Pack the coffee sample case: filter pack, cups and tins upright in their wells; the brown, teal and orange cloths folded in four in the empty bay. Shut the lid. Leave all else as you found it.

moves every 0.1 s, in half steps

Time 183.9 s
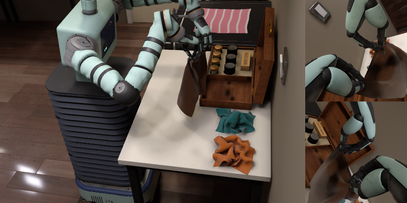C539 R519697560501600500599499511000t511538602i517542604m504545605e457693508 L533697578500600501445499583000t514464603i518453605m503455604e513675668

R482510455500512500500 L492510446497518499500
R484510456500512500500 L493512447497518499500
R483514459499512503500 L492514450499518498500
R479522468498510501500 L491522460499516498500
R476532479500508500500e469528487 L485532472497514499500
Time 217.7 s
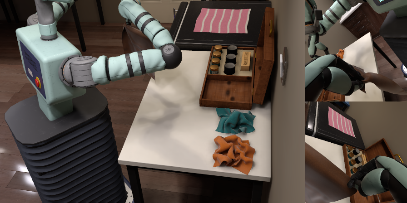C539 R483700612500600500585500552000t512546599i518536601m503548606e498680538 L453699655500600500475500597000t511462603i518454606m504457605e383674698

hold
R507496496500494500500 L500498491500494500500
R521498496500490500500 L506500486500490500500
R534500496500484500500 L511502477500482500500
R544500493500476500500 L514502466502476499500t505474485
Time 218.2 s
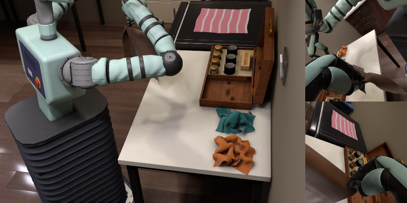C539 R489700612499600499580501561000t512546599i518536601m503548606e498686536 L455700651500600500465501594000t511462603i518454606m504457605e384674698

R550500492502474499500e494578492 L515502459502474499500
R552502491501474497500 L516502456500472500500
R553502493501472497500 L517502458500470500500
R552502496501472497500 L517504460500470500500
R550504497499472498500 L520504456499470498500
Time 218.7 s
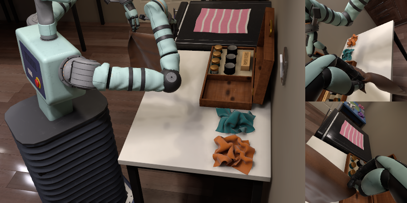C539 R503701610500600500561500580000t512547599i518536601m503548606e496703535 L461701639500600500442500581000t512462603i518454606m504457605e388672696

R550506497499470498500e487544518 L521506453499470498500
R548506498501472497500e486540521 L523506452500472500500
R546508499499472498500e488528520 L525506451500472500500
R544508498499472498500 L524506454499472498500
R538508501502474499500 L519506459501472497500
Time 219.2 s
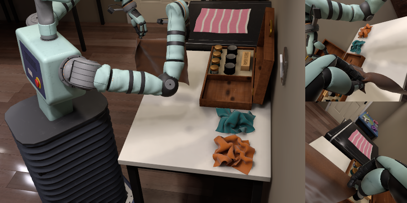C539 R517704610499600500536500593000t512547599i518536601m503547606e493711539 L468704627499600500422500563000t511462603i518454606m504457605e396668691

R530504501501482497500 L512504467501478497500
R518500500499488498500 L508502476499486498500
R506498499
hold
L496496500
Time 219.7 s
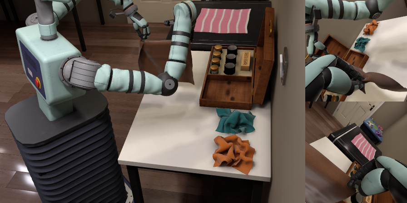C539 R521705610500600500529500596000t512547599i518536601m503547606e492711541 L470705623500600500417500556000t511462603i518454606m504457605e399665688

hold
hold
hold
hold
hold
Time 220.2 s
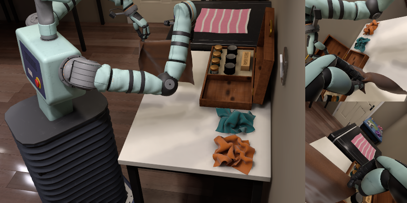C539 R521705610500600500529500596000t512547599i518536601m503547606e492711541 L470705622500600500417500556000t511462603i518454606m504457605e399665688

hold
hold
hold
hold
hold
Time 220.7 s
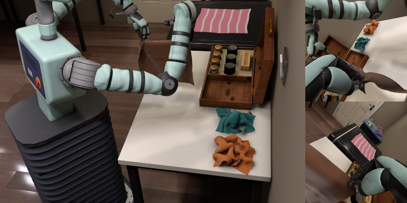C539 R521705610500600500529500596000t512547599i518536601m503547606e492711541 L470705622500600500417500556000t511462603i518454606m504457605e399665688

hold
hold
hold
hold
hold
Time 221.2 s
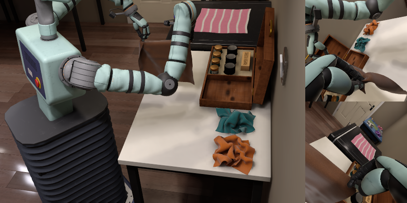C539 R521705610500600500529500596000t512547599i518536601m503547606e492711541 L470705622500600500417500556000t511462603i518454606m504457605e399665688

R497502504 L496504505
R496508509 L496512509
R495518516 L495520516
R495526521 L496528522
R497530524e484524526 L497530524
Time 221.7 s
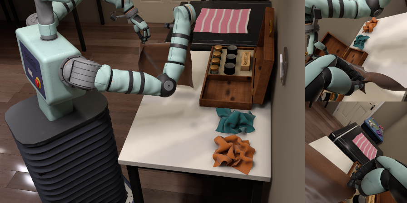C539 R521711614500600500529500596000t512547599i518536601m503547606e491714543 L470711626500600500417500556000t511462603i518454606m504457605e398669690

R498530526 L498532526
R500530527 L501532529
R503528528 L503530528
R504528529 L503530528
R503528528 L504530529
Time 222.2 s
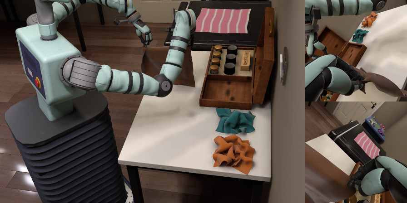C539 R522720622499600500529501596000t512547599i518536601m503547606e487719549 L472720634500600500417500556000t511462603i518454606m504457605e395676693

R505528527 L504530529
R506528529 L504528529
R505526531 L505526531
R507524530 L506526533
R507524530 L504526534
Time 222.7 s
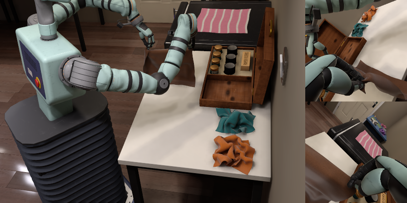C539 R524728631499600499529501596000t512547599i518536601m503547606e484720555 L474728643500600500417500556000t511462603i518454606m504457605e393682695

R507522530 L504524534
R506520533 L504522534
R506520533 L505522536
R506522533 L507524535
R507522532 L507524535
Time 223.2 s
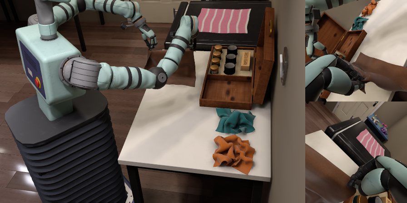C539 R526736641499600499529501596000t512547599i518536601m503547606e483718562 L476736653500600499417500556000t511462603i518454606m504457605e391687696

R507522532 L507522535
R507520532 L507522535
R505522531 L504522534
R505520531 L504522534
R507520532 L506524533
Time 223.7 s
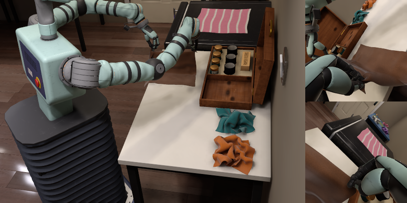C539 R529743650499600499529501596000t512547599i518536601m503547606e481713570 L478743662500600499417500556000t511462603i518454606m504457605e390692696

R506520529 L506522529
R499512503 L499512507
R493500477 L493500481
R493494470 L492494475
R494492476 L494492480
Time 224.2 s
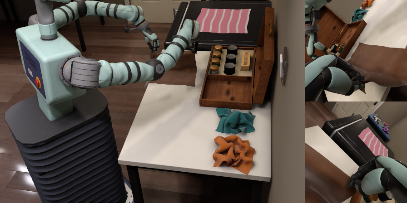C539 R528745650500600500529500596000t512547599i518536601m503547606e480713570 L478745662500600500417500556000t511462603i518454606m504457605e389694695

R495494487 L496494488
hold
hold
hold
hold
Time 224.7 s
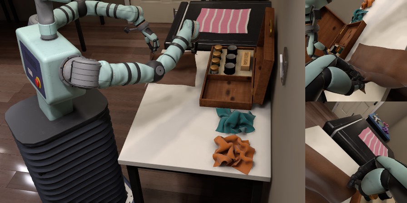C539 R528745649500600500529500596000t512547599i518536601m503547606e480715569 L478745661500600500417500556000t511462603i518454606m504457605e390694695

R497498490 L496500493
R496502484 L494504485e504498498
R494506476 L493506477
R492510471 L491508473
R491512469 L491512469
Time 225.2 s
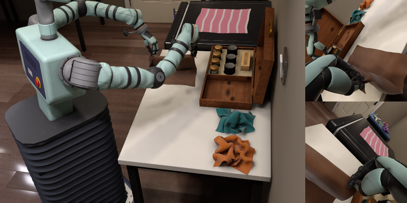C539 R527747644500600500529500596000t512547599i518536601m503547606e480719565 L477747656500600500417500556000t511462603i518454606m504457605e390694695

R492512466 L491512469
R492512466 L491512469
R493514468 L490514467
R493514468 L490516467
R493516468 L491516469
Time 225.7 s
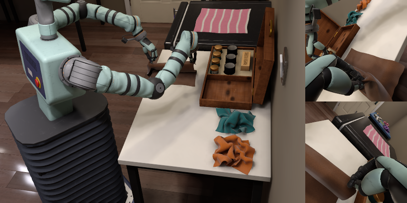C539 R525752636500600500529500596000t512547599i518536601m503547606e479727557 L475752648500600500417500556000t511462603i518454606m504457605e391696694

R493518468 L492516471
R492518471 L492518471
R492518471 L490520471
R493520472 L491520473
R493522474 L492522475
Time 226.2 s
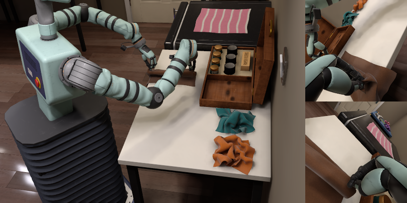C539 R523758628500600500529500596000t512547599i518536601m503547606e477733550 L473758641500600500417500556000t511462603i518454606m504457605e393700693

R494524476 L493524477
R494526480 L492526480
R495526482e487518493 L494526483
R496518488 L495518489
R496512493 L495512496
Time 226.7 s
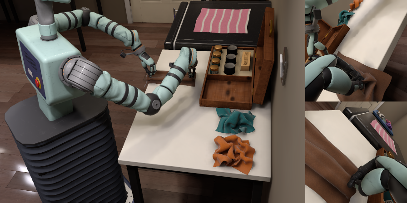C539 R522765624500600500529500596000t512547599i518536601m503547606e474738546 L472765637500600500417500556000t511462603i518454606m504457605e394705691

L496506497
hold
hold
hold
R500490504 L499490503
R502480508 L502480508
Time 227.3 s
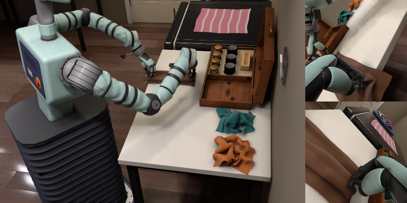C539 R522765624500600500529500596000t512547599i518536601m503547606e474738546 L472765636500600500417500556000t511462603i518454606m504457605e394705691

R504468512 L503470514
R506460515 L504462516
R507454519 L505456518
R506452520 L506454520
R505454518 L506454520
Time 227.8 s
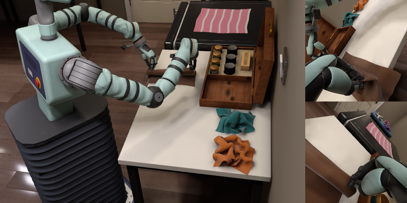C539 R524755629500600500529500596000t512547599i518536601m503547606e478732551 L474755641500600500417500556000t511462603i518454606m504457605e393699693

R505454518 L504452521
R506452520 L503452519
R503452519 L502454517
R503452519 L503454519
R504452516 L503454519
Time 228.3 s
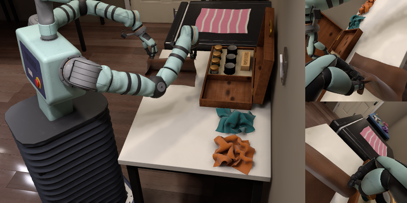C539 R526743635500600500529500596000t512547599i518536601m503547606e481724557 L476743647500600500417500556000t511462603i518454606m504457605e392691695

R502452517 L503452519
R503452519 L503452519
R503452519 L503454519
R504452516 L503454519
R504452516 L503454519
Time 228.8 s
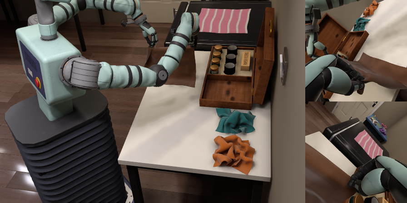C539 R527730640500600500529500596000t512547599i518536601m503547606e484715563 L477730653500600500417500556000t511462603i518454606m504457605e391685696

R503452519 L502452517
R503452519 L500454518
R502452517 L501454520
R503454519 L503454519
R504454521 L504454521
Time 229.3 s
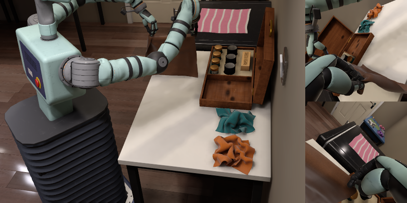C539 R529718646499600500529501596000t512547599i518536601m503547606e484703570 L478718659500600500417501556000t511462603i518454606m504457605e391679696

R504454521 L503456523
R503456523 L504458525e504478495
R505464522 L505464522
R502474517 L502476517
R497500499 L497502499
